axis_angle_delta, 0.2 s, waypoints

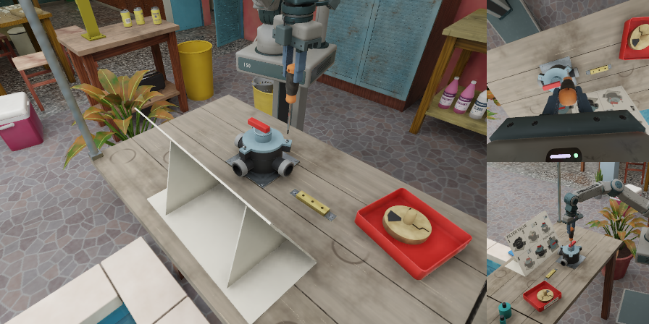R 589 338 291, 0 0 -100, 43 90 0, 30. Camera 1201 613 581, -63 -44 -65, -55 83 -3

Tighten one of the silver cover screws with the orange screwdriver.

position: -0.1 0.1 -0.9; rotation: 0.00 0.00 1.00 13.0; gripper: 2.0
